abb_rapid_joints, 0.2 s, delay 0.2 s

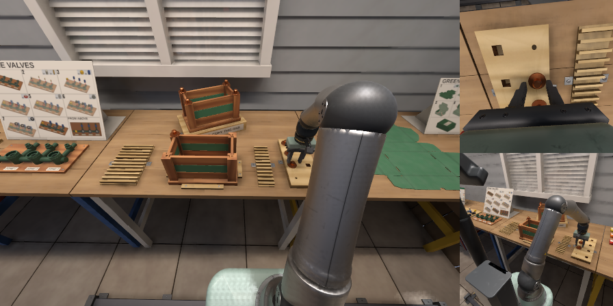R joints 11 29 -6 100 4 51 -18, 541 -136 877, 0 0 -100, 0 100 0, 40. Torso joints 432. Base. Camera 14 151 1446, 71 1 -71, 1 -100 0
MoveAbsJ [10.8,28.8,-5.8,100.3,3.6,51.1,-18.1], vmax, fine, tool0;
g_MoveTo 39.6;
Set_torso [432.2];
Set_base [0.0,0.0,0.0];

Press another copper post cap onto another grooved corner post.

MoveAbsJ [10.8,30.0,-5.6,101.2,3.8,48.8,-18.1], vmax, fine, tool0;
Set_base [0.0,0.1,0.0];
